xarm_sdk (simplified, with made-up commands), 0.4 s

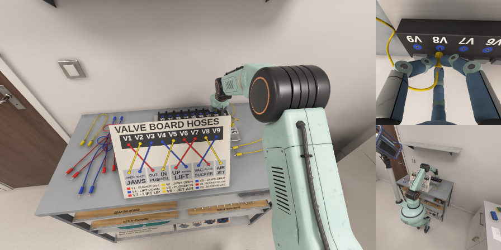R 698 -21 942, 48 -7 -87, 45 87 18, 9, tips 0 -12 146, 10 6 146, -12 8 147. Base. Camera 51 202 1524, 67 -7 -73, -10 -99 0
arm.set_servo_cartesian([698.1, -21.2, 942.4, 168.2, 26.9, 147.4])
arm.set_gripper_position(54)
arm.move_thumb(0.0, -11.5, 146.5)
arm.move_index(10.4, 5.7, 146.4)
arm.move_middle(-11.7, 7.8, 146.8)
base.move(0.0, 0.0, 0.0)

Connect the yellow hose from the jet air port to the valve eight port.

arm.set_servo_cartesian([697.1, -21.0, 936.2, 168.4, 26.8, 147.5])
arm.set_gripper_position(102)
arm.move_thumb(0.0, 10.5, 132.4)
arm.move_index(-16.7, -10.4, 124.2)
arm.move_middle(17.5, -10.2, 123.7)
base.move(-0.2, 0.1, 0.0)
